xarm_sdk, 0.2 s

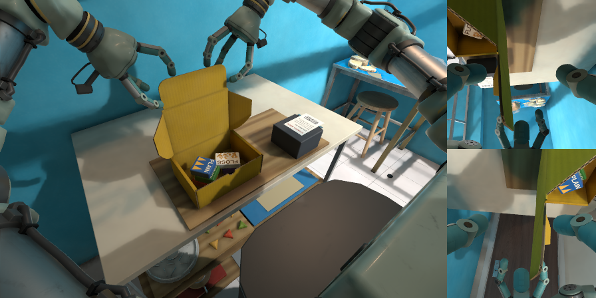R 579 -87 285, 8 60 -79, -89 39 21, 71, tips 0 -44 146, 37 21 146, -38 22 146. L 578 88 286, 8 -60 -79, 89 41 -22, 76, tips 0 46 146, 40 -23 147, -40 -23 146. Base. Camera 110 213 503, 62 -40 -67, -56 -83 -3
right.set_servo_cartesian([579.4, -87.3, 285.3, 164.9, 34.8, -122.5])
right.set_gripper_position(426)
right.move_thumb(0.0, -44.4, 146.5)
right.move_index(37.1, 21.5, 146.0)
right.move_middle(-37.8, 21.7, 146.2)
left.set_servo_cartesian([577.5, 88.0, 285.7, -164.8, 34.6, 123.3])
left.set_gripper_position(456)
left.move_thumb(0.0, 46.0, 146.5)
left.move_index(40.3, -23.1, 146.7)
left.move_middle(-39.8, -22.9, 146.5)
base.move(0.0, 0.0, 0.0)

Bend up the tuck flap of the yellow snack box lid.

right.set_servo_cartesian([578.0, -69.6, 277.7, 170.0, 35.3, -113.1])
right.set_gripper_position(441)
right.move_thumb(0.0, -46.4, 146.5)
right.move_index(40.1, 23.5, 146.0)
right.move_middle(-39.8, 22.7, 146.2)
left.set_servo_cartesian([577.3, 70.2, 278.1, -170.5, 35.4, 114.0])
left.set_gripper_position(377)
left.move_thumb(0.0, 39.0, 145.5)
left.move_index(31.3, -18.1, 145.7)
left.move_middle(-30.8, -17.9, 145.5)
